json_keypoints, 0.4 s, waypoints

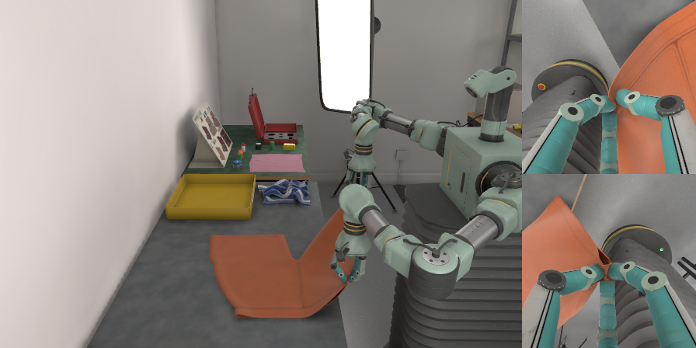R 351 -204 894, 0 -1 -100, -100 0 0, 4, tips 0 -14 145, 9 1 146, -7 1 146. L 437 211 817, 0 0 -100, 100 0 0, 7, tips 0 17 145, -1 1 144, -14 -7 144. Base. Camera 627 1270 1542, 5 -93 -37, -100 -5 -2
{"right": {"points": [350.5, -203.0, 1014.1, 362.8, -203.7, 894.1, 338.4, -203.6, 894.1], "thumb": [0.0, -14.4, 145.3], "index": [9.4, 1.4, 145.9], "middle": [-6.5, 1.4, 146.2]}, "left": {"points": [436.6, 211.1, 936.7, 450.3, 211.3, 816.7, 423.7, 211.2, 816.6], "thumb": [0.0, 17.2, 144.9], "index": [-0.5, 0.6, 143.8], "middle": [-14.2, -7.5, 144.0]}, "base": [0.0, 0.0, 0.000]}

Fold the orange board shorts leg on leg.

{"right": {"points": [383.6, -203.5, 1039.5, 404.3, -204.2, 919.6, 363.2, -204.1, 919.5], "thumb": [0.0, 6.3, 132.6], "index": [-20.9, -12.4, 122.2], "middle": [21.9, -12.9, 121.7]}, "left": {"points": [444.0, 210.6, 945.3, 459.8, 210.9, 825.3, 428.7, 210.8, 825.3], "thumb": [0.0, -2.6, 134.4], "index": [-23.6, 13.9, 122.6], "middle": [9.9, 5.5, 127.9]}}
